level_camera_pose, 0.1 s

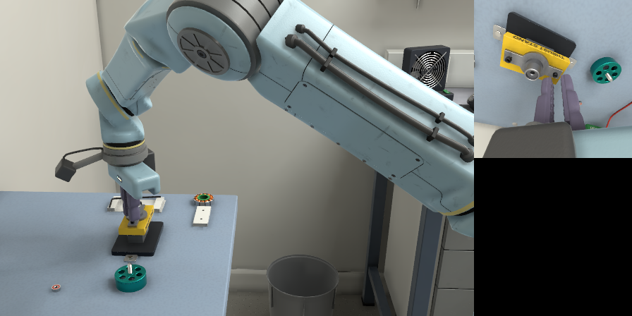R -176 427 785, -1 100 0, 56 0 -83, 10. Base. Camera 502, 0 40 92, 100 1 0
R456607446499600500556500417010 B500500500

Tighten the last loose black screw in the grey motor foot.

R456605447500600500556500417010
